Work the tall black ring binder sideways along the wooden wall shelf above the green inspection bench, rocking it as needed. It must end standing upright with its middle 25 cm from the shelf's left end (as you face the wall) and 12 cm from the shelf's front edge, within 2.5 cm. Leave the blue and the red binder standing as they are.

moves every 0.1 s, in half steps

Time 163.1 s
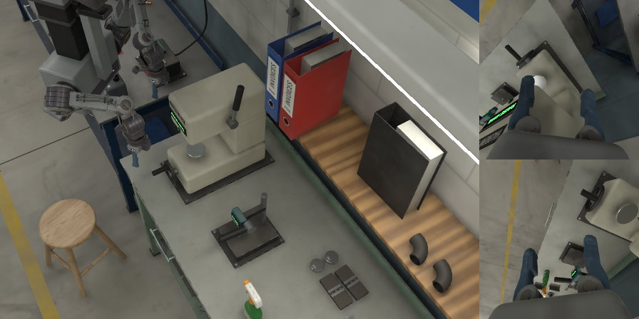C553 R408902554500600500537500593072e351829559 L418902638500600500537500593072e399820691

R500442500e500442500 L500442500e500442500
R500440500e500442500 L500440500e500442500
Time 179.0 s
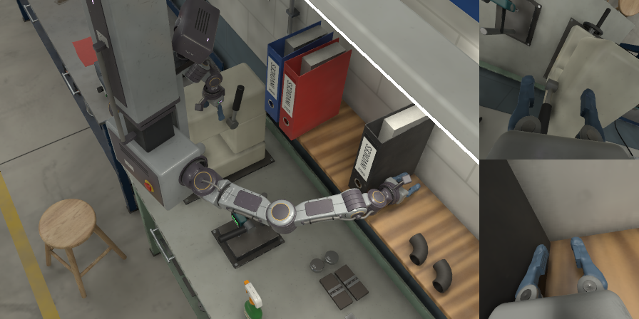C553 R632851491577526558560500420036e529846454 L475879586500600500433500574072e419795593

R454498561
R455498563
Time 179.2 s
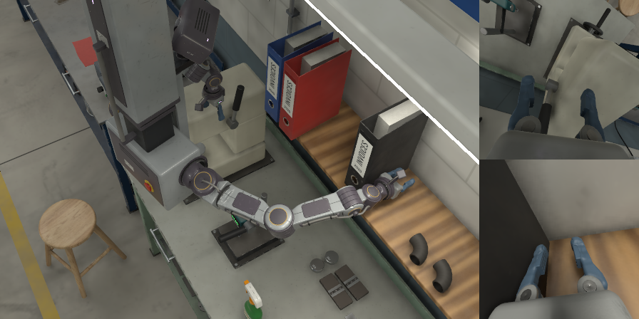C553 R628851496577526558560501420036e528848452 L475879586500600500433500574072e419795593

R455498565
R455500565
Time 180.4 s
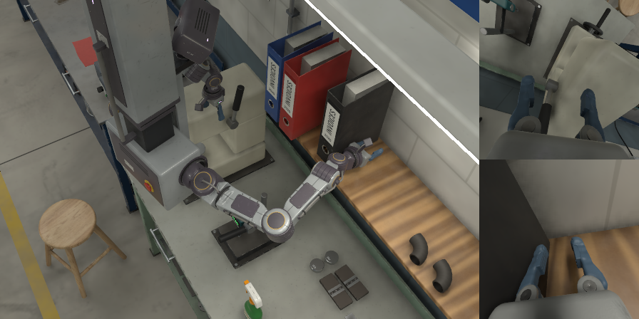C553 R608851526577526559561501421036e527849450 L475879586500600500433500574072e419795593

R463500564
R466500560
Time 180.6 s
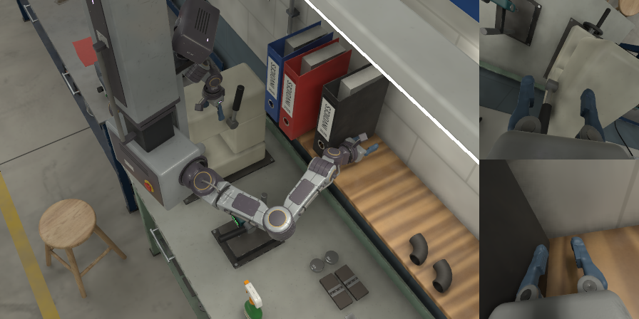C553 R605851531577526559561501421036e528848452 L475879586500600500433500574072e419795593

R470500556e515498523
R475498549
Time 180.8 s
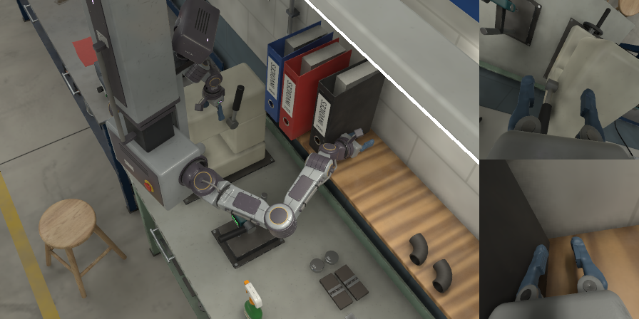C553 R603851535577526559561501421037e529847453 L475879586500600500433500574072e419795593

R482500534
hold
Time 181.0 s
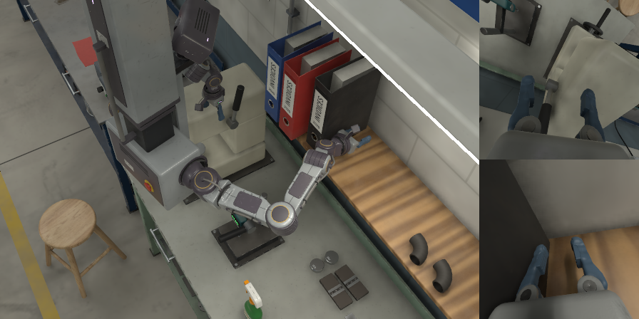C553 R601851538577526559561501421036e530847455 L475879586500600500433500574072e419795593

hold
hold
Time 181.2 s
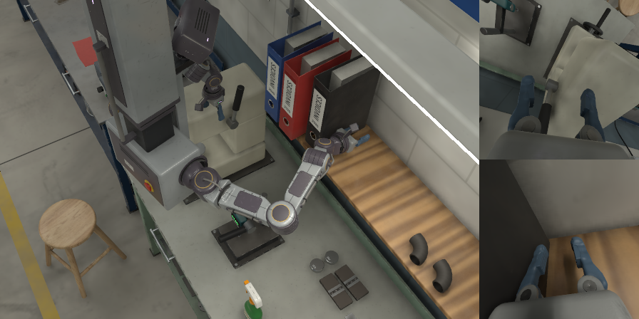C553 R600851539576526559561501421037e530847455 L475879586500600500433500574072e419795593

hold
hold
R506496485500502498505
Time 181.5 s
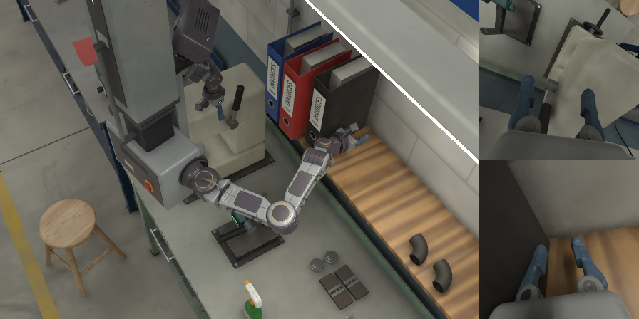C553 R600851539576526559561501421037e530847455 L475879586500600500433500574072e419795593

R510492467500502498516
R509482437500504498500
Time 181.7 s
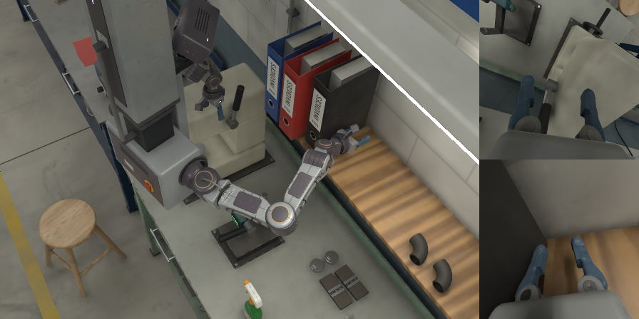C553 R601851537577526558560500420038e529848454 L475879586500600500433500574072e419795593

R503474413502506498524
R491468394504508496500
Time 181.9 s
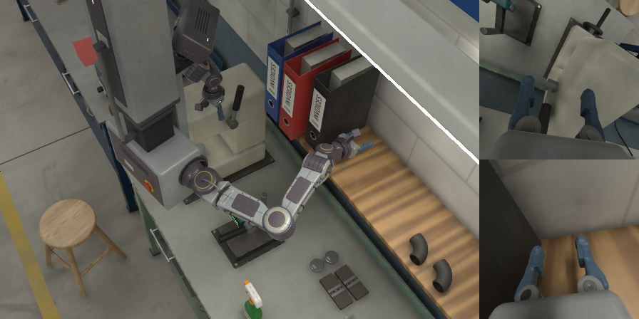C553 R601848530578525557559500419053e527848451 L475879586500600500433500574072e419795593

R481468383504510496517
R473468380503510494500
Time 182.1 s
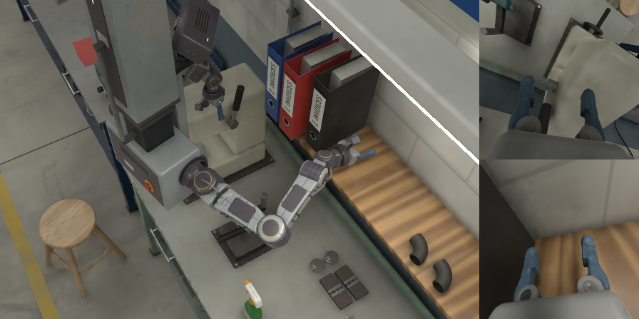C553 R600846521580523556557500418066e523850446 L475879586500600500433500574072e419795593

R467470379503510494505
R461470380503510494500
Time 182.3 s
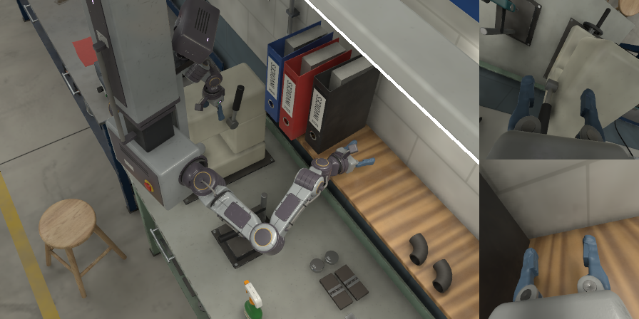C553 R597843511582521554555500416070e518853440 L475879586500600500433500574072e419795593

R455472380504508496500
R455474386504508496500
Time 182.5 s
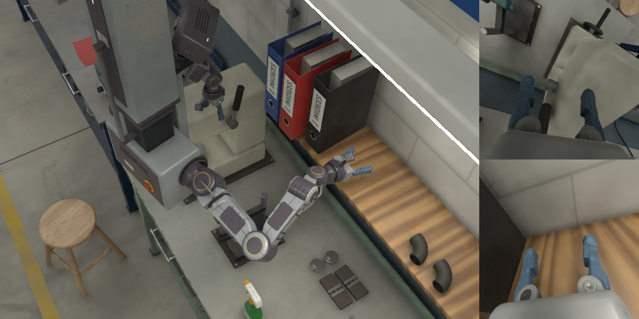C553 R593841502583519552553500415070e513856436 L475879586500600500433500574072e419795593

R459478400504508496500
R472486431
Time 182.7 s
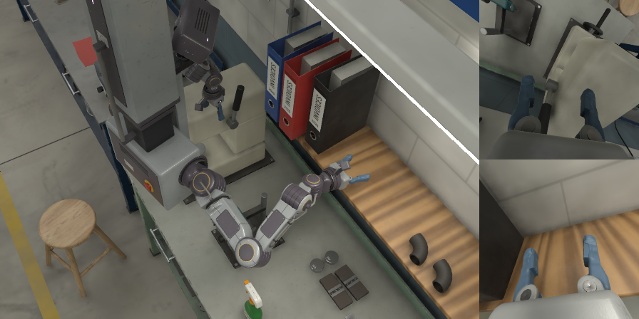C553 R590839494585517550551500414070e508859433 L475879586500600500433500574072e419795593

R486492461
hold
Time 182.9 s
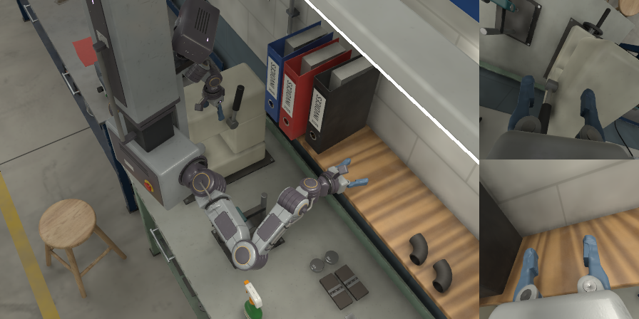C553 R589839491585517550550500414070e506861432 L475879586500600500433500574072e419795593

R499498494
hold
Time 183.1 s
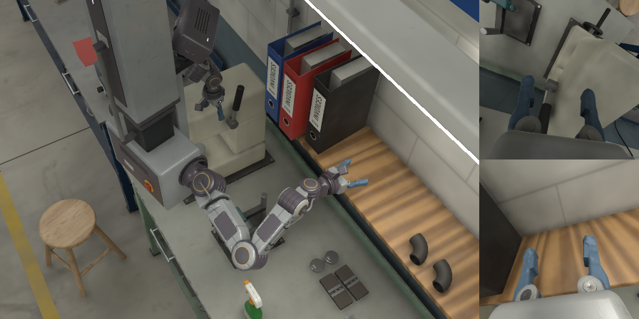C553 R589839491585517550550500414070e505861432 L475879586500600500433500574072e419795593

hold
hold
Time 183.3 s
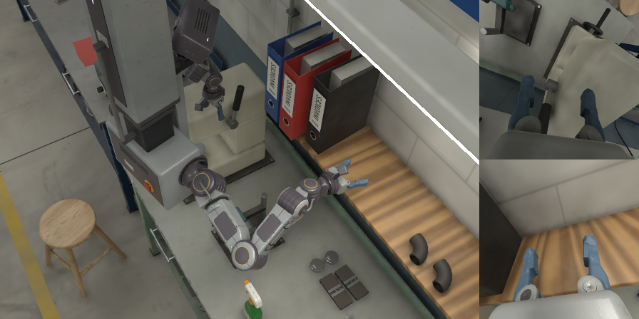C553 R589839490585517550550500414070e505861432 L475879586500600500433500574072e419795593

hold
hold
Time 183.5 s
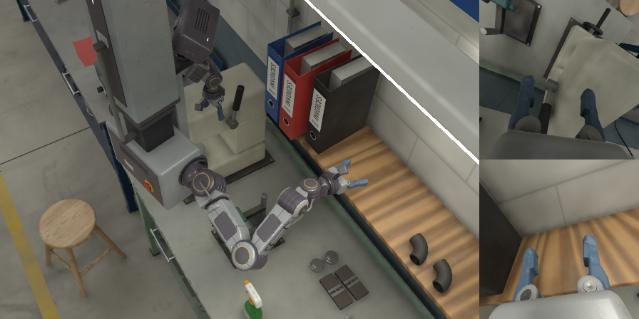C553 R589839490585517550550500414070e505861432 L475879586500600500433500574072e419795593

hold
hold
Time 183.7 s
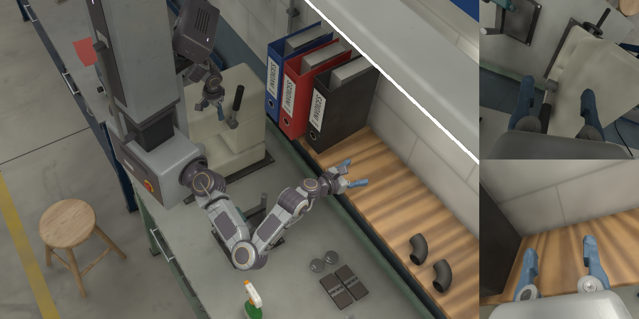C553 R589839490585517550550500414070e505861432 L475879586500600500433500574072e419795593

done
